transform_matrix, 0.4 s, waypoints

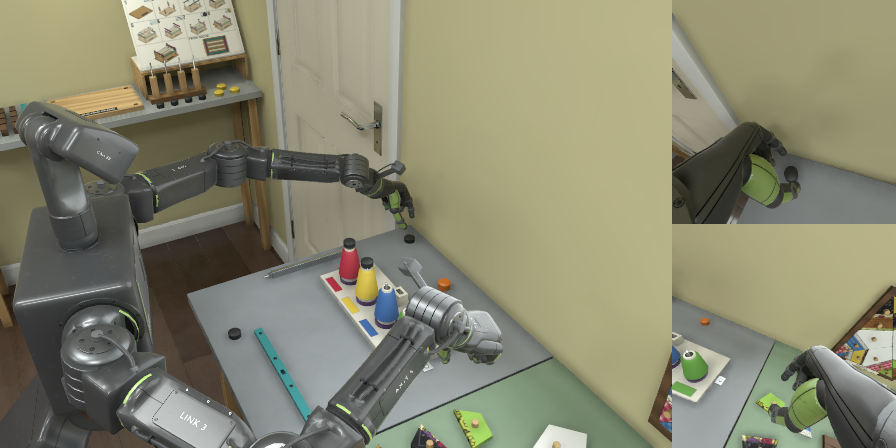R 595 -236 195, -4 30 -95, 99 13 1, 23, tips 15 20 124, 15 73 125, 7 43 74, -10 40 66, -22 39 59. L 733 348 73, 32 -29 -90, -65 -76 1, 25, tips 15 -19 125, 15 -75 126, 6 -43 74, -10 -40 66, -21 -39 60. Base. Camera 196 -945 978, 22 81 -55, 96 -28 -3
right matrix: -0.129 0.991 -0.036 0.595 0.943 0.134 0.304 -0.236 0.306 0.005 -0.952 0.195; gripper: 0.023; thumb: 0.015 0.020 0.124; index: 0.015 0.073 0.125; middle: 0.007 0.043 0.074; ring: -0.010 0.040 0.066; little: -0.022 0.039 0.059
left matrix: 0.683 -0.654 0.324 0.733 -0.584 -0.756 -0.295 0.348 0.438 0.012 -0.899 0.073; gripper: 0.025; thumb: 0.015 -0.019 0.125; index: 0.015 -0.075 0.126; middle: 0.006 -0.043 0.074; ring: -0.010 -0.040 0.066; little: -0.021 -0.039 0.060
base: 0.000 0.000 0.000

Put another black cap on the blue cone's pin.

right gripper: 0.024; thumb: 0.016 0.020 0.124; little: -0.021 0.039 0.060
left matrix: 0.713 -0.602 0.360 0.742 -0.532 -0.799 -0.282 0.355 0.457 0.010 -0.890 0.034; gripper: 0.026; thumb: 0.016 -0.018 0.125; middle: 0.007 -0.043 0.074
